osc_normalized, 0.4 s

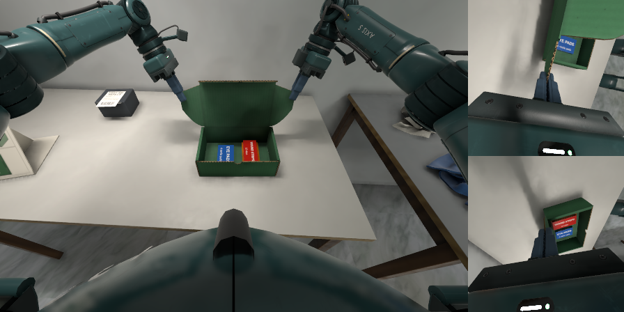R 601 -181 187, -13 29 -95, -99 -1 13, 2. L 599 156 184, -12 -38 -92, -99 -1 13, 2. Base. Head 0 49. Camera 107 0 470, 66 0 -75, 0 -100 0

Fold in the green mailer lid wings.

[-0.102, 0.017, 0.013, -0.034, -0.032, -0.373, 1.00, -0.099, -0.019, 0.016, 0.051, -0.032, 0.375, 1.00, 0.000, 0.000, 0.000, 0.000, 0.000]
